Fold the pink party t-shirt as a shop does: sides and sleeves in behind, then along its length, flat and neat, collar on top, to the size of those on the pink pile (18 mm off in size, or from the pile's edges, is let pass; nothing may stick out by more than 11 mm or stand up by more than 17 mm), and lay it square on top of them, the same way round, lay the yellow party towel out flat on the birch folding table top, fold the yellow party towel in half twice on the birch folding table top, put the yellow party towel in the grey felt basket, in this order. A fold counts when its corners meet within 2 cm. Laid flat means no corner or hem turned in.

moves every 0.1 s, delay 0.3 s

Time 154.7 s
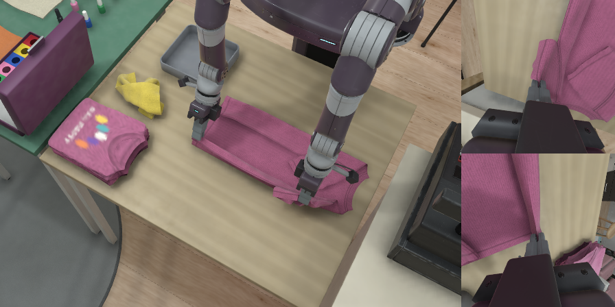C561 R475817437478590462456457422004e492695466 L547804381488597479547524585004e564681411

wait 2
L501499502
R501499502498500501500 L503497506499500501500
R501499503497499501500 L506496512497500502500
R502499504496499502500 L509496516495501503500
R502498504496500502500 L510496517494501503500
R503499505495500503500 L511497518494500503500
R503499506495500503500 L511498519494500503500
R503500507495500503500 L511500521494500503500
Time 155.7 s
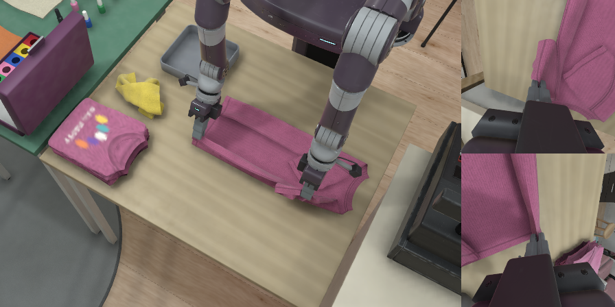C561 R476817437477588459457453423004e492696467 L549802385486596475547529584004e565679412

R504500508495500503500 L512502522494500503500
R505501508495500503500 L513505522494500503500
R505502509495500503500 L513508522495500504500
R505503509495500503500 L513511521495500504500
R504503508495500503500 L512512519495500503500
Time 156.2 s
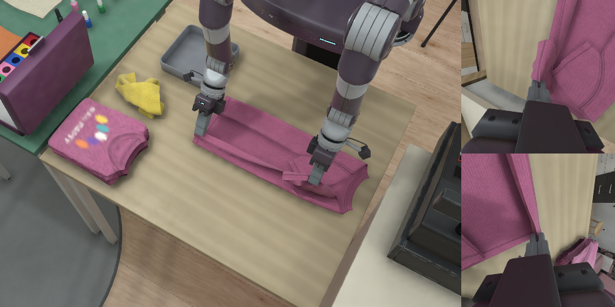C561 R477817440473583452459445427004e493699468 L555802395480592465545540580004e566680415

R504504508495500503500 L510513518495500502500
R504504507495500503500 L509514517495500502500
R503504506495500503500 L508515515496500502500
R503504505495500503500e500514499 L507516512497500502500
R502504505496500502500 L505515509
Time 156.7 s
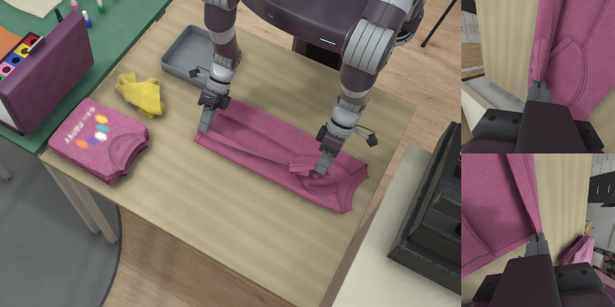C561 R479818444469577445462437432004e495704470 L561808405475587457543550576004e567691414

R502504504497500502500 L504513507
R501503502 L503512506
R502504502498500501500 L503511505
R501502501e498506497 Le499510497
L501501501
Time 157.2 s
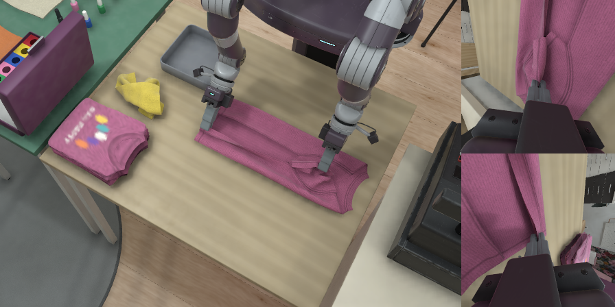C561 R481821447466572439465430437004e495711470 L564816410473584453541554573004e567704415

R500499501
L500500501499500500500
hold
hold
hold
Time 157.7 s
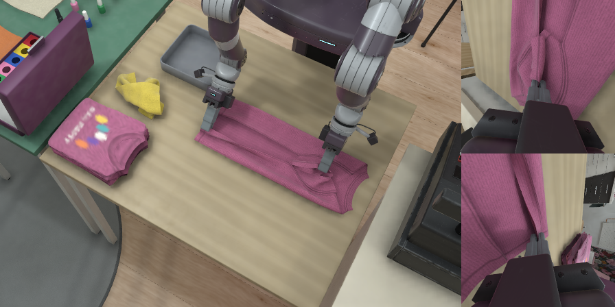C561 R481822447465570438466429439004e495713469 L565819411473584453541554573004e567708414

L501499502501500500500
L503500504502500499500
R501499502 L504500505502500499500
R501499503 L504500506503500499500
R501500503 L504500507503500499500
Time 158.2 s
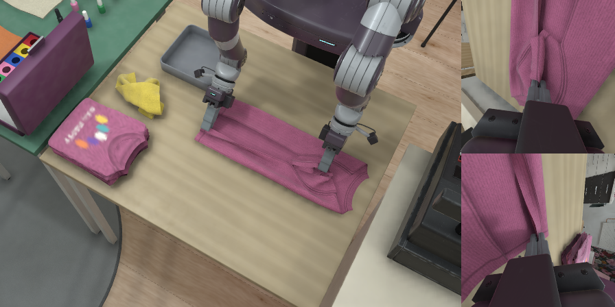C561 R481822447465570438466429439004e495713469 L565819412474584453542554573004e566708414

R501500502 L503500507503500498500
R501499502 L503500506503500498500
R501499502501500500500 L503500505
L502500503501500500500
R500499500500500500500
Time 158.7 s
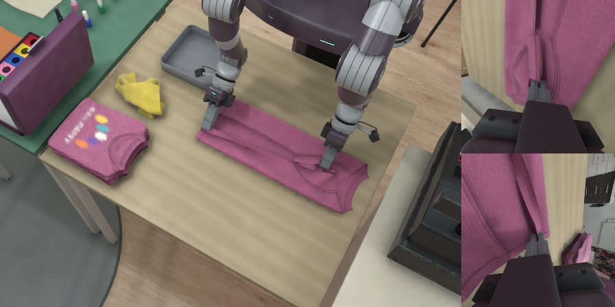C561 R481822448465570438466429439004e495714469 L567820415476587458543549576004e567707414

R500499500
hold
hold
R500499501506500497515 L500498501504500497506
R500498501511500493513 L500498501508500495515
R500497500514500491500 L500498500510500494500
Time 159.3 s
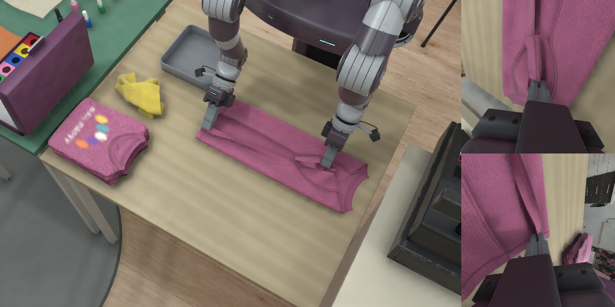C561 R481822448466571438465429438004e496713469 L567820416476588459543547577004e567707413

R501497500515500491510 L500498500510500494510
R501497500515500492500 L500498500510500494500
R501498500515500491521 L500499501510500494510
R500498501516501491500 L500499501510500494500
R500498501517501490511 L500498500510500494511
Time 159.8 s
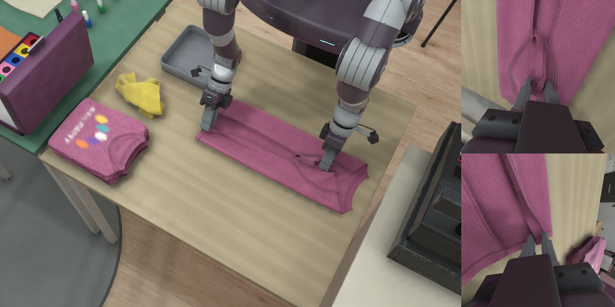C561 R481822448474584453459446427017e493704467 L567819416483594471546534582029e566700412

R501498501517500490500 L500498500510500494500
R501498501517500490511 L500499501510500494510
R501499501516500490500 L501499501509500495500
R502499501515500491500 L501499501508500495500
R501498501510500494500 L501499501506500497500
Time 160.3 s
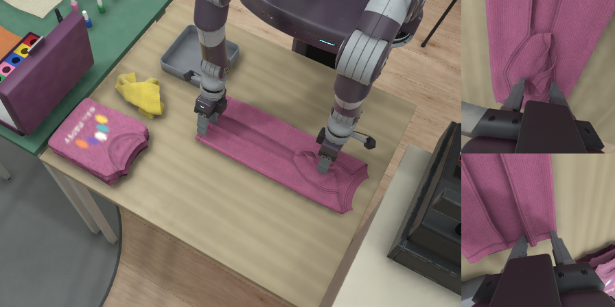C561 R481821448488597479452476416049e490695464 L567819415494599488549513586050e565694411

L500500501
hold
hold
R500496501 L500500500503500498500
R500493501 L500501500507500496500
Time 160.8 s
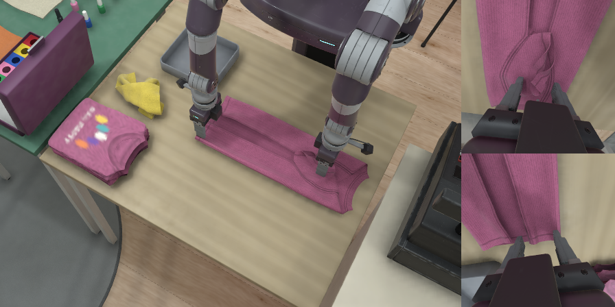C561 R482821448500600500451500413060e488694461 L567819416500600500549500587060e564692410

R500491500 L500501501509500495500
R500490500 L501501502509500495500
R500489501 L502501502508500495500
R500488501 L502500502507500496500
R500488501501500500500 L501499503
